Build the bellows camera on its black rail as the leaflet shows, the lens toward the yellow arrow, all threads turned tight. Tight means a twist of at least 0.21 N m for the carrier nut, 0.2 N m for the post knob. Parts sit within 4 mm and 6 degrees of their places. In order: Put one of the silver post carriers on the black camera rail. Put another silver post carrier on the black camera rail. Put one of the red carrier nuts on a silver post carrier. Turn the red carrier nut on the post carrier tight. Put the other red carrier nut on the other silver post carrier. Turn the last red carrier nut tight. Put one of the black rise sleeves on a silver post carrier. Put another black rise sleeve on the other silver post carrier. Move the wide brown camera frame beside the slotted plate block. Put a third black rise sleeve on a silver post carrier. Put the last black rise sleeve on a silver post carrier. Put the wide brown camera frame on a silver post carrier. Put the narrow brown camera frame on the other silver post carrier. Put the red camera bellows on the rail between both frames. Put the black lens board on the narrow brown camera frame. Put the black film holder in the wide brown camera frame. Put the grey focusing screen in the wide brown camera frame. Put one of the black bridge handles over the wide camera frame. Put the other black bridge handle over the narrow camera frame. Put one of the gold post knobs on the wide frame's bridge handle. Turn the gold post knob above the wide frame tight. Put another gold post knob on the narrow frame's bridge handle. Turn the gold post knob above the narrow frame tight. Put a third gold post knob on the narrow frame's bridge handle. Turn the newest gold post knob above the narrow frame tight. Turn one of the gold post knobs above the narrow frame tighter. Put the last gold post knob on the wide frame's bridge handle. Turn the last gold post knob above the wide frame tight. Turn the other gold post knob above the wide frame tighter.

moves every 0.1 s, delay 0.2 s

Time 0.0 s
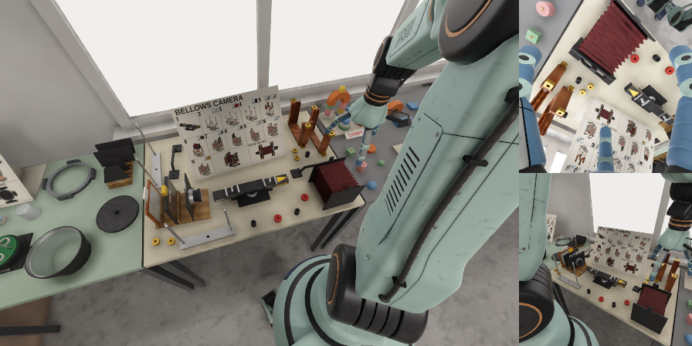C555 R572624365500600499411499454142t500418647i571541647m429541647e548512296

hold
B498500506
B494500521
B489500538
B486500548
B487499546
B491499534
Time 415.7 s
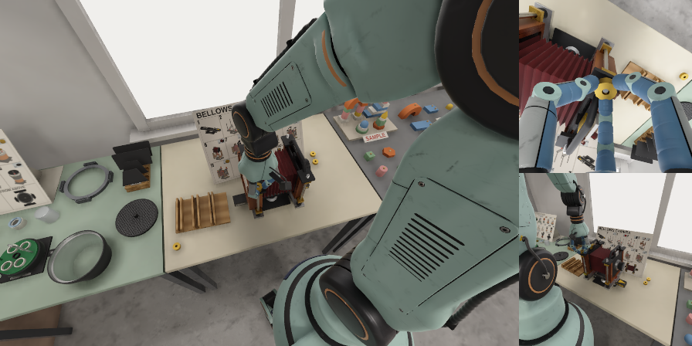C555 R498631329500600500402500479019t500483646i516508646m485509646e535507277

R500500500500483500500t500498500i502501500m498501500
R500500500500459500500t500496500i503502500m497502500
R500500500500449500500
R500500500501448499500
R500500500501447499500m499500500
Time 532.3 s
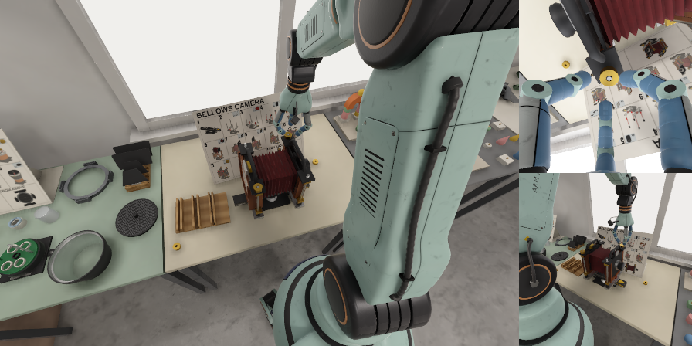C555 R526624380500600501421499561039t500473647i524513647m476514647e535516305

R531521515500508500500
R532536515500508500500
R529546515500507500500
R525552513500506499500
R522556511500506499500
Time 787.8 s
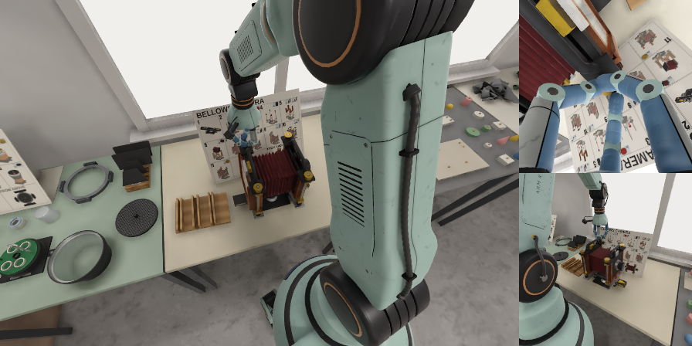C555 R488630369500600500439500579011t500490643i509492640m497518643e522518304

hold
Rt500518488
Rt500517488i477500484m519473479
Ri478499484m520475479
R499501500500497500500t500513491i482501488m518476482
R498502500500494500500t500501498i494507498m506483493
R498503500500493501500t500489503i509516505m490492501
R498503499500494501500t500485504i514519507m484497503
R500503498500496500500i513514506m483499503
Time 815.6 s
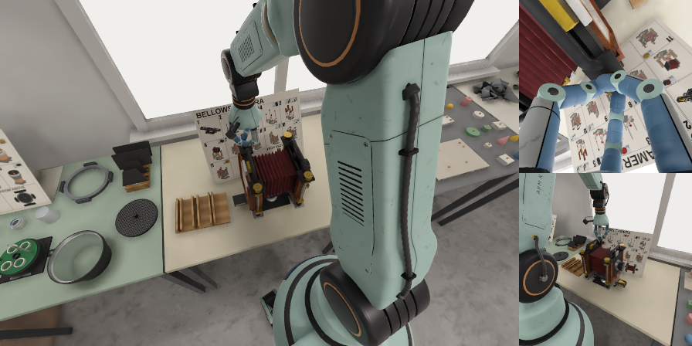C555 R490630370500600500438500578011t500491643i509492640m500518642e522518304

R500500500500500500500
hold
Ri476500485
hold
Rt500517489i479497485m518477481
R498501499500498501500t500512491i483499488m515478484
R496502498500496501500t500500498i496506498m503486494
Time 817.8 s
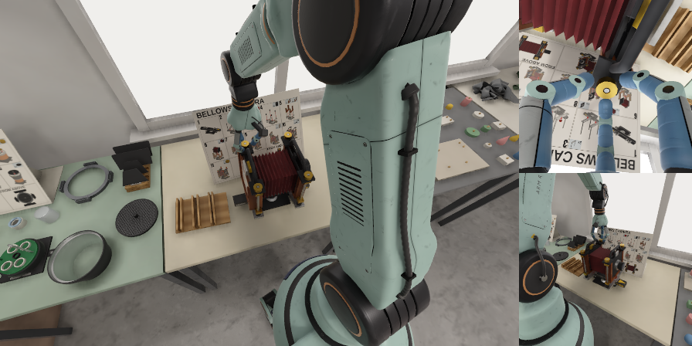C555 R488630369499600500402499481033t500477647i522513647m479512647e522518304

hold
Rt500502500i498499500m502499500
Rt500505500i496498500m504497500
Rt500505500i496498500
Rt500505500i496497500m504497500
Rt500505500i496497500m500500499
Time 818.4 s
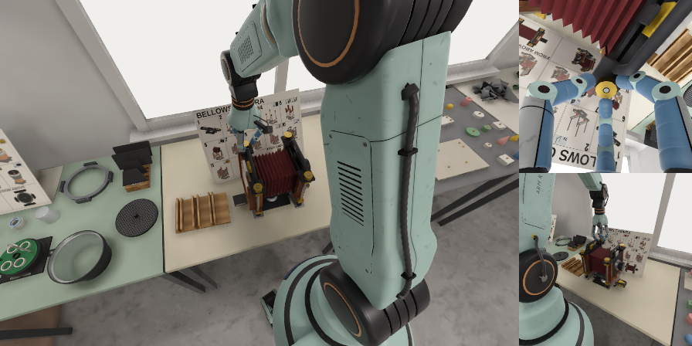C555 R488630369499600500404499471027t500479647i519511647m481511647e522518304

Rt500502499i497499499m504498498
Rt500512494i485491491m517491491
R500501500t500519489i476486483m526485484
hold
R500500500500504500500t500518490i476486484m525487485
R501503500500511499500t500512493i480488487m522490487
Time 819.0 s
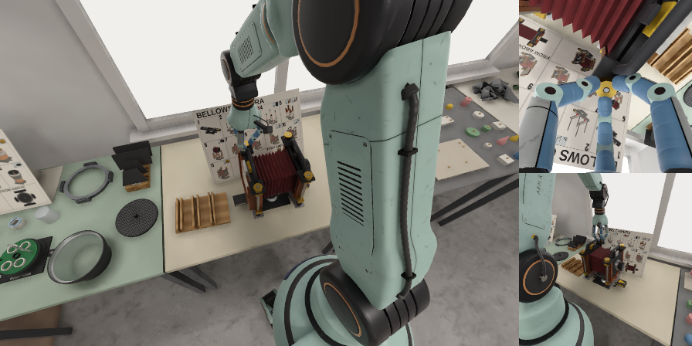C555 R488630369499600500404499471017t500485646i515509646m484507645e522518304

R501503499500515499500i479488486m523489486
R501504499499516500500t500514492i477488485m523488485
R501504499499516500500t500515491i476488484m523487484
R501504499500516500500i474488483m524486483
R501504499500517500500t500516490i473487482m524485482
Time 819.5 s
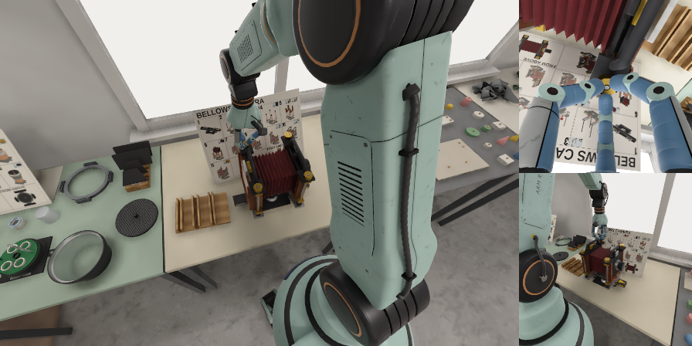C555 R488630370499600500400499493012t500489644i514506645m488508645e522518304

R501504499499517500500t500517489i472488480m524484481
R501504500499516500500t500518489i471488479m525483480
R501504499499516500500t500518488i470488478m525482479
R501504499500517500500t500519488i468488477m526481478
R501504499500517499500
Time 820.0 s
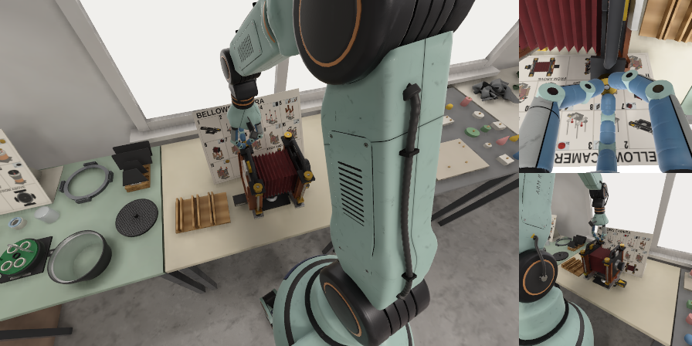C555 R488629370499600500403499526012t500490643i516502645m490511645e522518304

R501504499499516499500
R500504499499516500500
R500504499499514500500
R500504499500510500500
R500504499500507500500
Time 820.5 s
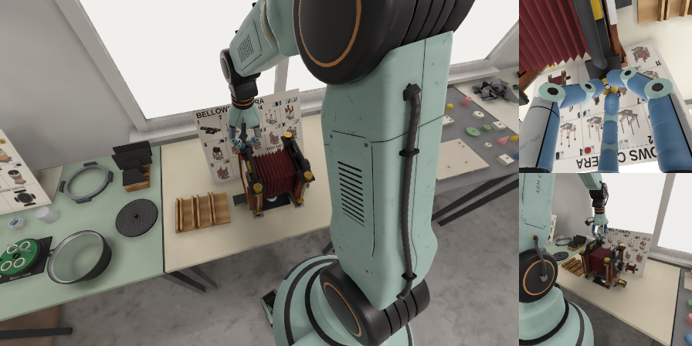C555 R488630369499600500414499551014t500490643i518499645m492514644e522518304

R499504499499506500500
R499504499499506500500
R499504499500506500500
R498504499500506500500
R498503499500506500500
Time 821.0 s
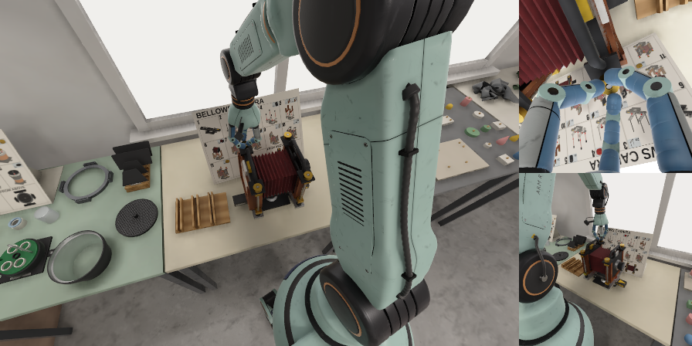C555 R489630370500600500420500560014t500490643i518496644m494516644e522518304

R498503499500506500500
R498503499500506501500
R498503499500506501500
R497503499500506500500
R497503499500509500500
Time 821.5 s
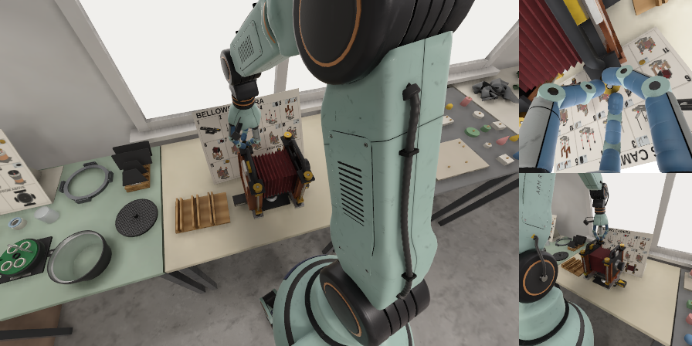C555 R489630370500600500426500567015t500491643i518494643m496517643e522518304

R497503499500513501500
R496503499500511501500
Ri476500486
R496502498500502501500
Rm515473481
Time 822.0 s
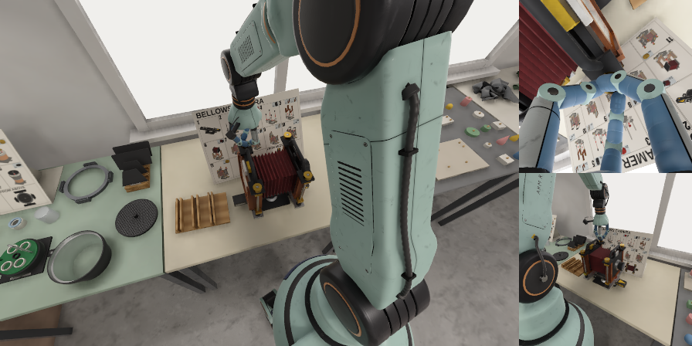C555 R489630370500600500438500578011t500491642i509492639m500518642e522518304

R499500500500500500500
hold
hold
hold
hold
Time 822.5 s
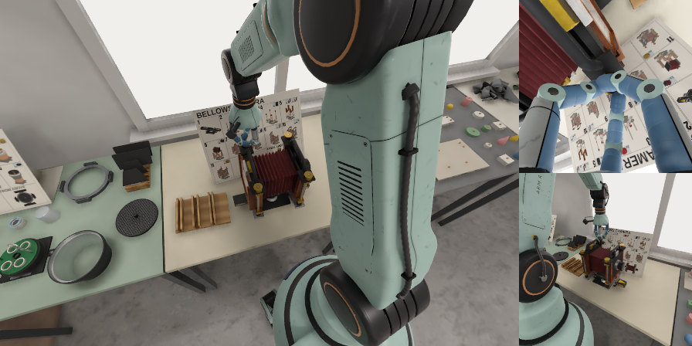C555 R490630370501600500438501578011t500491643i509492639m500518642e522518304

R500500500500500500500
Rt500517489i477500485
hold
Rt500516489i478501486
R499500500500499500500t500514490i482498487m516477482
R497502499501497501500t500505496i491503495m508482490
R497502498501495501500t500491502i506512504m494492500
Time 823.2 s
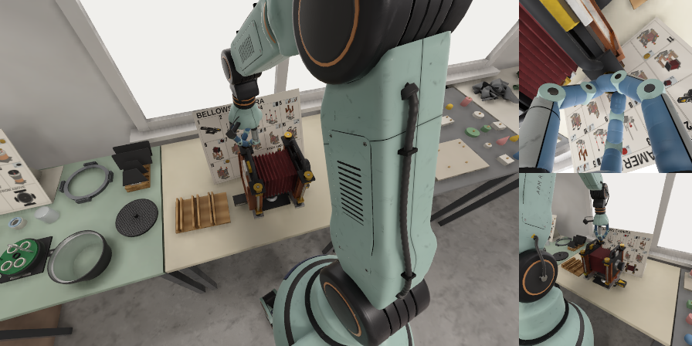C555 R490630370501600499437501578011t500491642i510492639m500518642e522519305

R497502498500495501500t500485504i515517507m484498504
R498502498500496500500t500485505i515515507m482499505
R500502499500496500500t500489504i514513507m484501505
R500503500500494500500t500497501i512513507m491497502
R499503500500490500500t500501500i511513507m497496500
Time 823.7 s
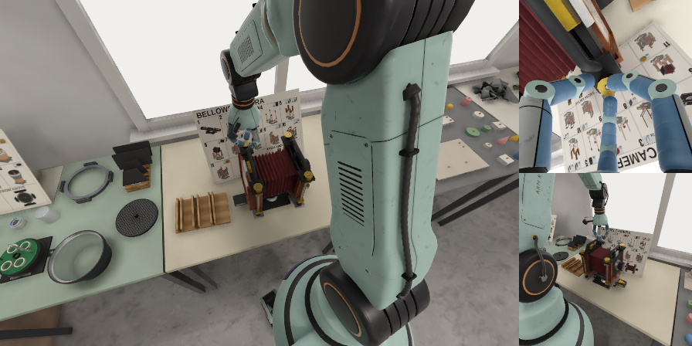C555 R489630370500600500432500573025t500476646i515503641m484515646e522518304

R498504500500482500500i511514507m500497499
R499504500500470499500i511514507
R499505501500461499500t500501500i512514508m501500500
R499503501500457499500i504504503
R500500500500457500500i496495498
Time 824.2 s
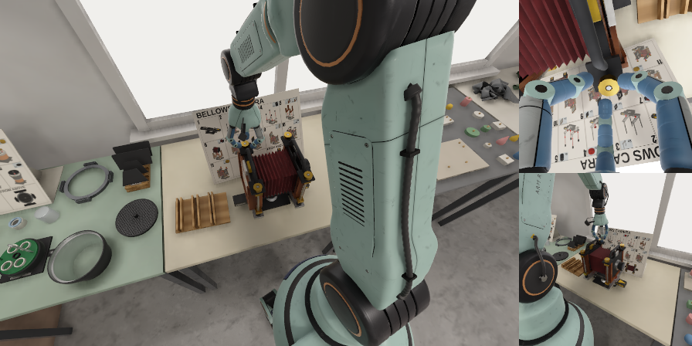C555 R489631369500600500407500536037t500476647i525518649m479512646e522518304

R500499499500457500500t500501500i494492497
R500500500501464500500
R500500500501481500500
R500500500500494500500i499499499
hold
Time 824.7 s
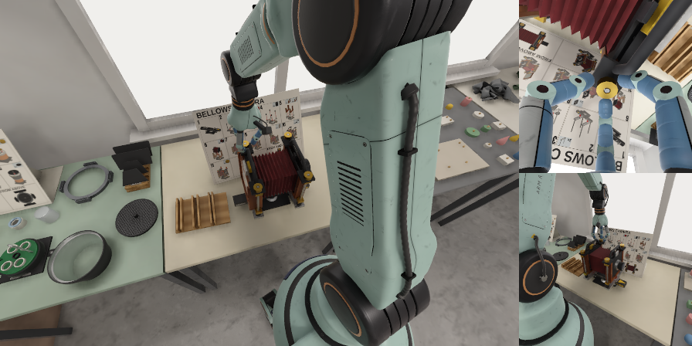C555 R489630369499600500404499473031t500477647i521513647m480512647e522518304

hold
Rt500506500i496497500m505497500
hold
Rt500506500i496497500m505497500
Rt500506500m500500499
Rt500502500m503499499
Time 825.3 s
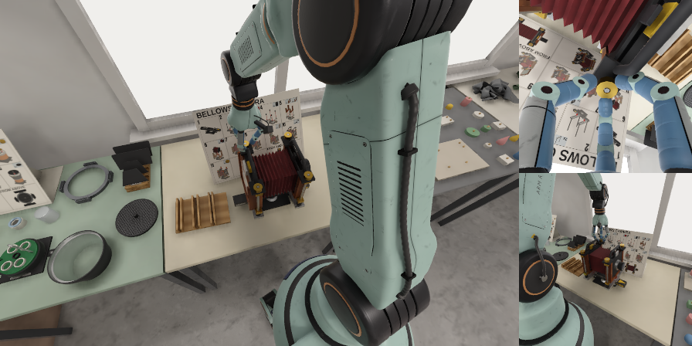C555 R489630369499600500404499471023t500482647i517510647m482510647e522518304

Rt500509495i488493494m514492493
Rt500517490i477487486m525486485
Rt500519489i475485483m527485483
R501500500500503500500
R500500499500509500500m525487484
R500500499500514500500i474485483m527486483
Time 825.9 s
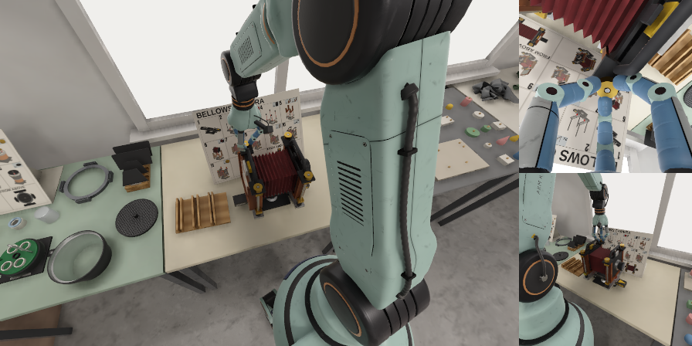C555 R489631369499600500404499471018t500485646i516509646m484509646e522519304

R500500499500515500500t500521487i471484479m529485480
R500500499500516500500t500523485i467483476m531482477
R500500499499516500500t500525484i465484474m531481476
R501503499499516500500t500518488i470486478m528484478
R501504499499516500500t500519488i469486477m528483477
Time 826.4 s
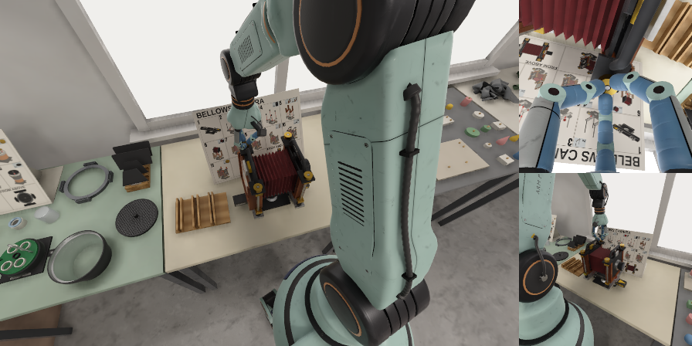C555 R488630370499600501400499497011t500490643i515505645m488507645e522518304

R501504499500516500500
R500504499500516500500
R500504499499515500500
R500504499499511499500
R500504499500507499500
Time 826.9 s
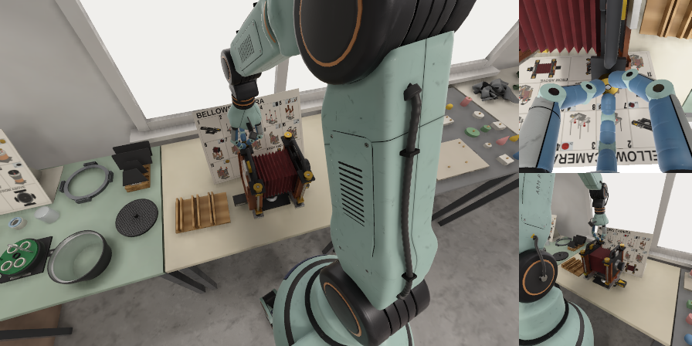C555 R488630370499600500403499526012t500491643i517502645m490510645e522518304

R500504499500506500500
R500504499499506500500
R500504499499506500500
R500504499500506500500
R500504499500506500500
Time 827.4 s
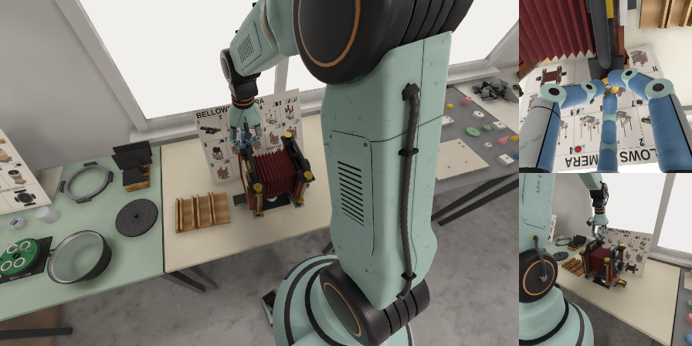C555 R489630370500600500407500538012t500491643i518501645m491512645e522518304

R500504499500506500500
R499504499500506500500
R499504499499506500500
R499504499499506500500
R499504498500508500500
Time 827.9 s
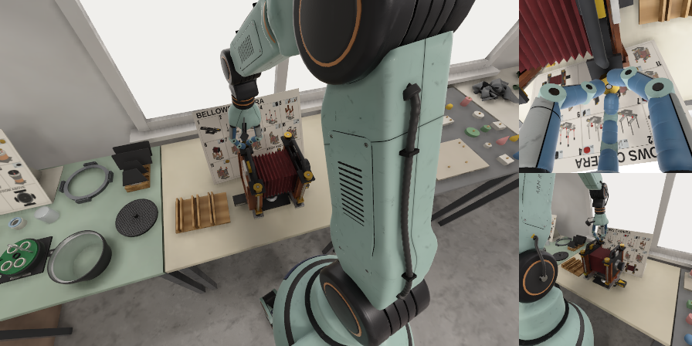C555 R489630370500600500412499547013t500491643i519500645m492513645e522518304

R499504498500512500500
R499504498500515500500
R498503499500516500500
R498503499499516501500
R497503499499516501500
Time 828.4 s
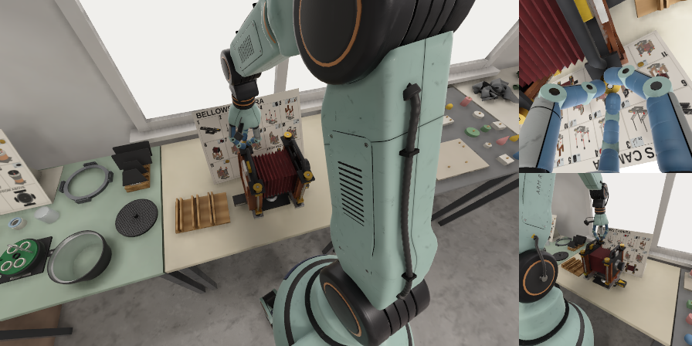C555 R489630370500600500425500566013t500491643i519495644m495514644e522518304

R496503499500514500500
R495503498500508500500i476500486m520478480
hold
hold
R498500499500500500500
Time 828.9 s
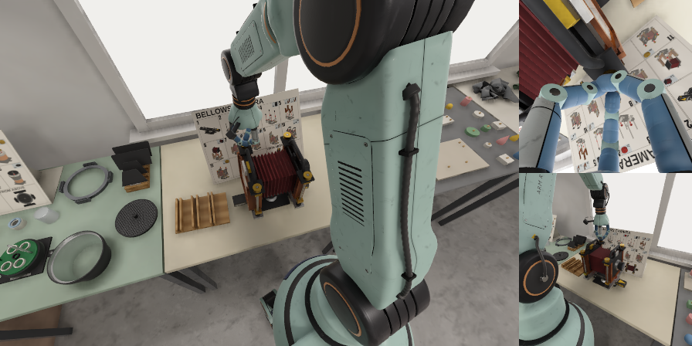C555 R489630370500600500438500578006t500492643i510492640m497512642e522518304

hold
Ri476499485
Rm518482482
Rt500515489i478496485m519485482
R494501497499497501500t500507495i485499492m511490490
R493502496499495501500t500493501i501508501m496499500
R493503495499495501500t500484504i512514506m485505504
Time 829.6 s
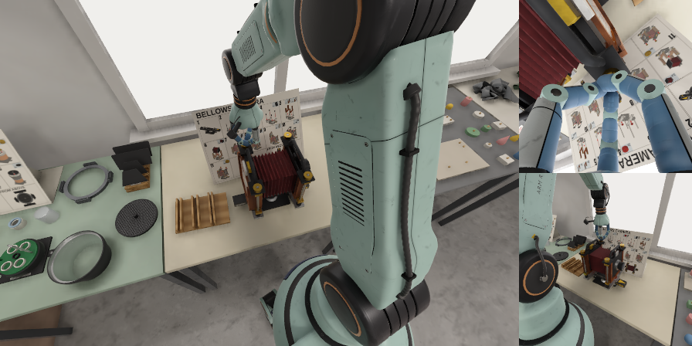C555 R490630370501600501438500578003t500494642i510493640m498509642e522518304

R494502496500496501500t500484504i513515506m484506505
R497502498500496500500i513512507m484505505
R500503500500495500500i512512506m491501502
R500504500500491500500t500499501i512513507m498499501
R499504500500484500500i512514507
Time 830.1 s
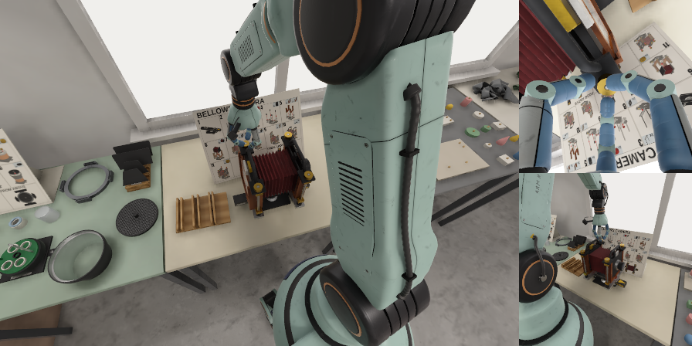C555 R489630370500600500432500573025t500477646i515502642m481513646e522518304

R498504500500472500500t500501500i512515507m502499499
R499504501500462499500i513516508
R499504501500457499500i514516508
R499505500500456499500i515515507
R499506499500457499500i516513507
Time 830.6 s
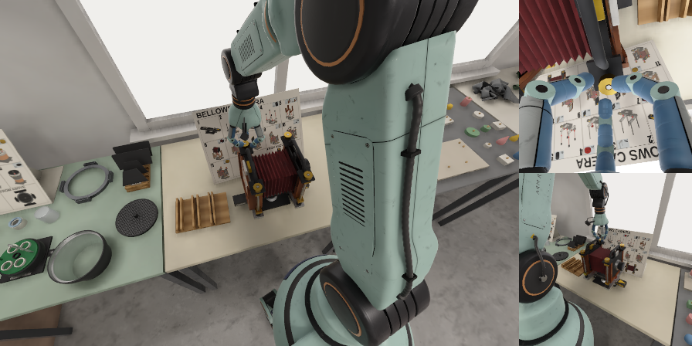C555 R489629370499600500408499540027t500476647i515509644m480511646e522518304

R499503500501461499500i503499500
R500500500501477500500i494491497
R500500500500492500500i492490496
hold
Ri496496498
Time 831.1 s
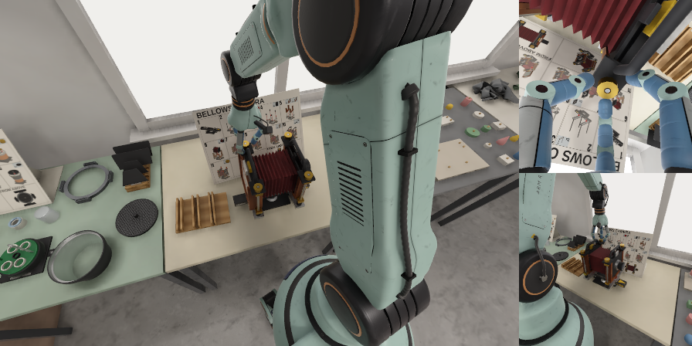C555 R489631369499600500404499471035t500477646i524516648m480511646e522519304

Rt500505500i495496499m503498500
Ri496497500
Rt500505500i497497500m503498500
R500499500t500505500i501500500m500501500
Rt500505500i501500500
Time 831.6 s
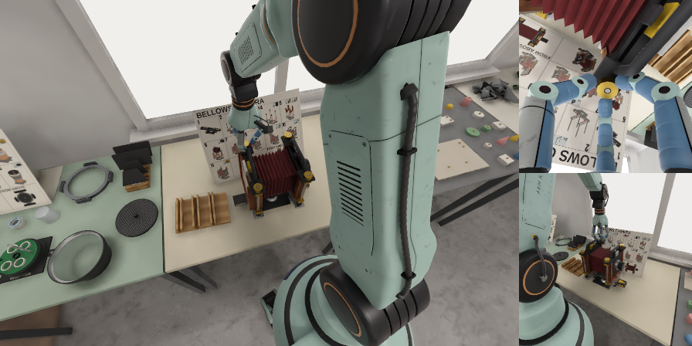C555 R489631369500600500404500471025t500480646i518511646m481510646e522519305

Rt500505500
Rt500506497i491495496m509495496
Rt500514492i480488489m520488490
Rt500521486i471483480m528484481
Rt500517490i477486485m522488487
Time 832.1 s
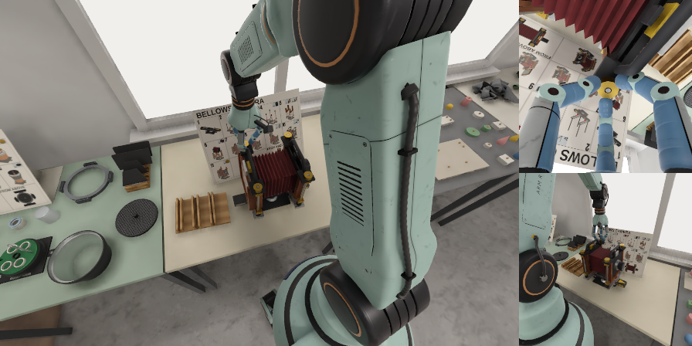C555 R489630369500600500404500471021t500485647i518510646m482511646e522518304

R501503499500502500500t500511494i481489488m520491488
R501503499500507500500t500512493i480488487m521491487
R501503499499513500500t500512492i478488486m522490486
R500503499499516500500t500513492i477487485m522489485
R500503499500516500500t500514491i476487484m523488484
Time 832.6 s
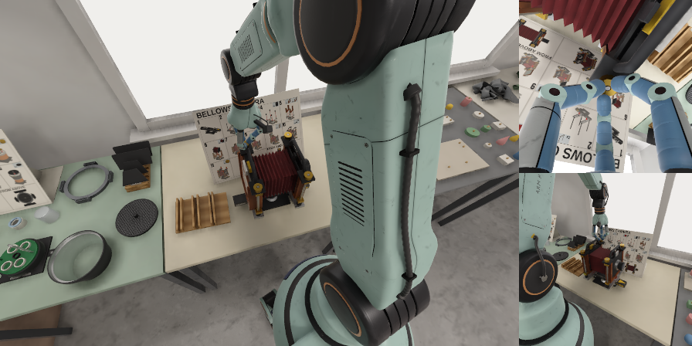C555 R489630370499600500403499478011t500491643i514507645m486507645e522518304

R500504499500516500500t500515491i475488483m523487484
R500504499499516500500t500516490i473488482m523486483
R500504499499517500500i472488481m524485482
R500504499500516500500t500517489i471488480m524485481
R500504499500516500500t500518488i469488479m524484480
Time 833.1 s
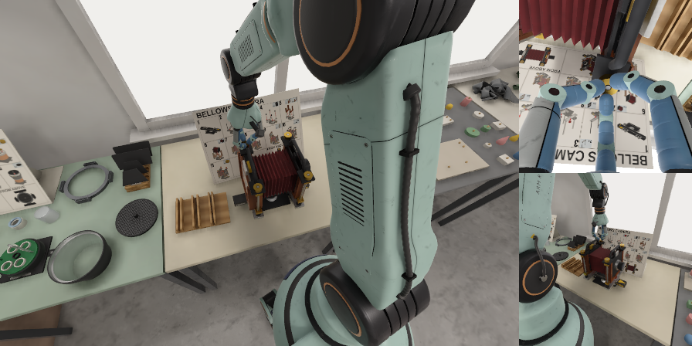C555 R488629370499600500400499504011t500491643i516505645m488509644e522518304

R500504499499516500500i468488478m525483480
R500504499499512500500
R500504499500508500500
R500504499500506500500
R500504499499506499500
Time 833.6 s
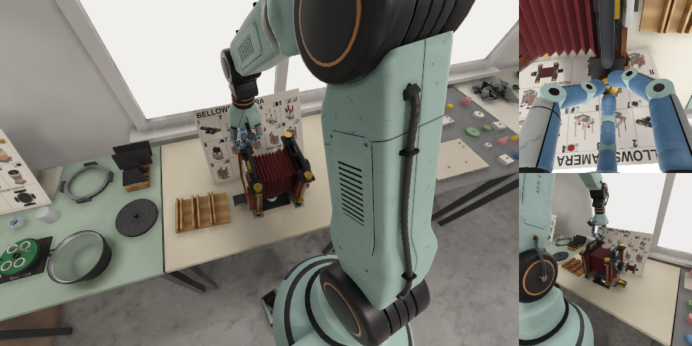C555 R488629370499600500405499531012t500491643i518501645m490511644e522518304

R500504499499506499500
R500504499500506500500
R500504499500506500500
R500504499499506500500
R500504499499506500500
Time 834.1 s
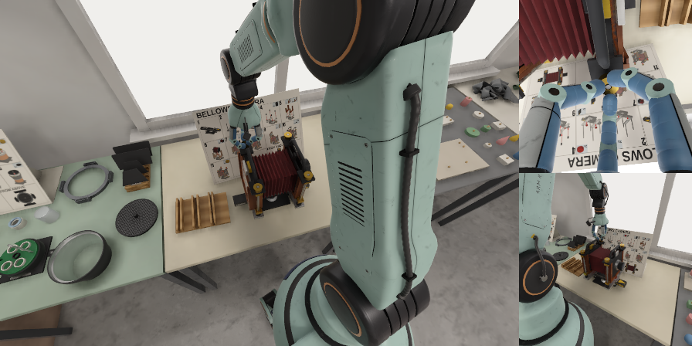C555 R489630370499600501409499540013t500491643i518500645m490512644e522518304

R500504499499506500500
R499504499500506500500
R499504499500507500500
R499503499499510500500
R499503499499514500500
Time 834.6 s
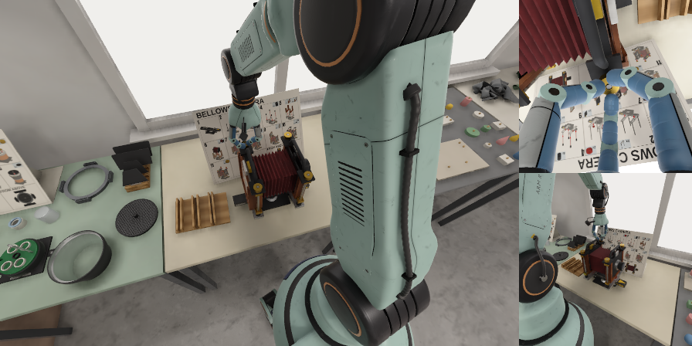C555 R489630370499600500413499550013t500491643i519499644m492514644e522518304

R499503499500516500500
R498503499500517500500
R498503499500517500500
R497503499500515500500
R496503499499509500500i476501486m519479481
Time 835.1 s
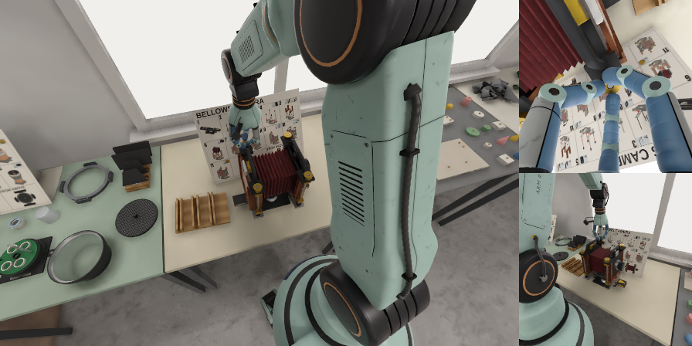C555 R489630370500600500428500569013t500491643i518494643m494514643e522518304

hold
R496503499500501501500
hold
hold
R499500500500500500500
